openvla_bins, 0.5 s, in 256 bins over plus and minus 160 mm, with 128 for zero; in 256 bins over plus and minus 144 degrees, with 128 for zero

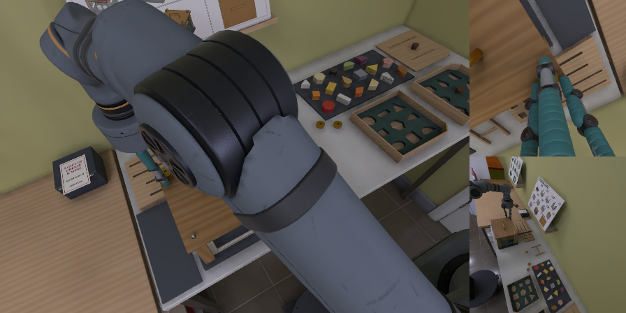R -154 32 549, 9 56 82, -78 56 -30, 34. Base. Camera 670, -9 -56 -82

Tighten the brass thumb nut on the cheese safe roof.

128 128 128 125 110 102 67 128 128 128
